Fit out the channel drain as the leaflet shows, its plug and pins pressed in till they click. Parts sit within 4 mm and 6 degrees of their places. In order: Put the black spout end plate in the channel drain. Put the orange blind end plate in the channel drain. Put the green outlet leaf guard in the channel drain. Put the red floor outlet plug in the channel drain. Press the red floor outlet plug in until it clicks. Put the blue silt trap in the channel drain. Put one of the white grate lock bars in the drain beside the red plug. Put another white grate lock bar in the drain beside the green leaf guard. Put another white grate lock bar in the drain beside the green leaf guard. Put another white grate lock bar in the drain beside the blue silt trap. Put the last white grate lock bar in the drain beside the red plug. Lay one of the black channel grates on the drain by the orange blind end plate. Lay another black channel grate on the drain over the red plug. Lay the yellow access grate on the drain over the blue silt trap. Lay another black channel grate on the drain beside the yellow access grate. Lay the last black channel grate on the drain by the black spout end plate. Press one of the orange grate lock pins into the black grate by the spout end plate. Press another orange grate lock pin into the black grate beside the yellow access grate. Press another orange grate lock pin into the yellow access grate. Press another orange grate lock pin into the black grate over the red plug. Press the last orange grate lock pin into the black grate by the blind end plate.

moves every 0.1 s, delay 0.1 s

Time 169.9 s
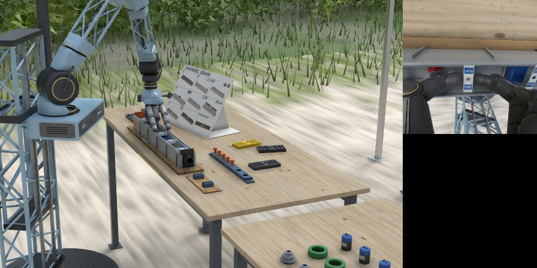C517 R441718969503599488538488408019t500475657i530626655m500518660r470623659e419550921

R500475500t500494501m500509500
R499470500t500498500r500502498
R500472500t500501500i500499501m500501500
R500477499t500502500
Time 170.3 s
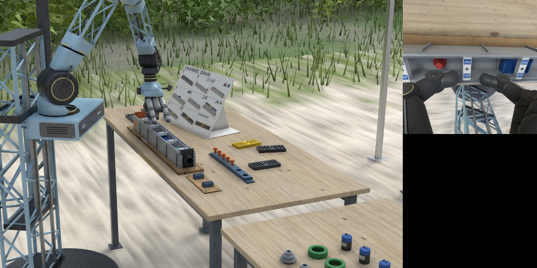C517 R441709969504599489538488408032t500470657i530625656m500526660r470622659e415546916

R500487499r500503497
R500494500t500501501
hold
Rr500504496
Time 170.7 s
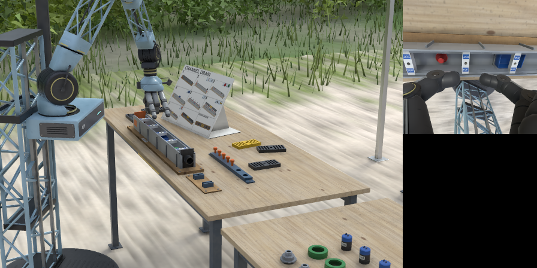C517 R441704969503599489538488408031t500472658i530625657m500526660r470622660e411542912

hold
Rt500499502i500499501m500501502r500503497
Rt500488511i500493506m500512510r500496502
Rt500466520i500481514m500535519r500487509
Rt500448518i500472519m500553517r500477515
Rt500448508i500473516m500546508r500482511
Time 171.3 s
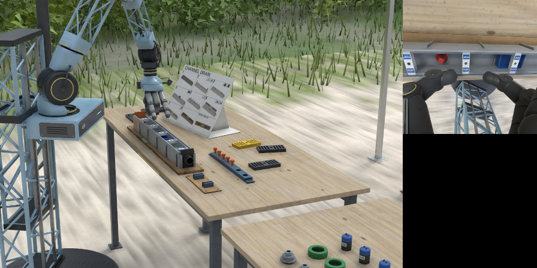C517 R441704969503599489538488408072t500453673i530614666m500548676r470610669e411542913

Ri500482509m500527500
Rt500482496m500515497
Rr500504497
Rm500505499
